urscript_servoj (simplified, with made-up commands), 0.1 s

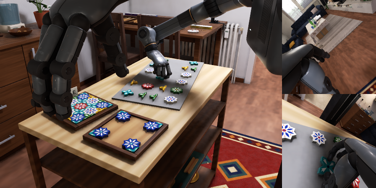R joints 31 70 -56 56 -68 93 31, 420 -448 807, -1 0 -100, -67 75 0, 15, tips 17 23 108, 26 66 109, 6 44 73, -13 40 64. L joints 68 123 -56 119 -98 85 -102, 429 442 1162, 0 1 -100, -49 -87 0, 96, tips 17 13 122, 29 -106 123, 6 -107 125, -18 -107 121. Torso joints 681. Base. Camera 315 716 1285, 16 -89 -44, -99 -17 -1
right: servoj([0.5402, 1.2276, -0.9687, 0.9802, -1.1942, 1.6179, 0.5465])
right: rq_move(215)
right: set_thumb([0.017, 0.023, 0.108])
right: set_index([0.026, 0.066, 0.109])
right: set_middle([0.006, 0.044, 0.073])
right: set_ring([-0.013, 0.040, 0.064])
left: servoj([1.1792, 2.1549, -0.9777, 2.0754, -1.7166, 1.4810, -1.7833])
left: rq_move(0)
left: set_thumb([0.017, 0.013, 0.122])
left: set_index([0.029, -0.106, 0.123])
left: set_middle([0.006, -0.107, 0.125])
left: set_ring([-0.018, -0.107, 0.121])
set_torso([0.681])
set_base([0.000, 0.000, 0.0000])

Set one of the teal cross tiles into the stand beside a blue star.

right: servoj([0.5505, 1.2396, -0.9501, 1.0560, -1.1717, 1.6095, 0.6485])
right: rq_move(254)
right: set_thumb([0.017, 0.028, 0.106])
right: set_index([0.025, 0.060, 0.106])
right: set_middle([0.006, 0.044, 0.070])
right: set_ring([-0.013, 0.040, 0.062])
left: servoj([1.1788, 2.1539, -0.9781, 2.0741, -1.7170, 1.4806, -1.7838])
set_base([0.000, 0.000, 0.0005])
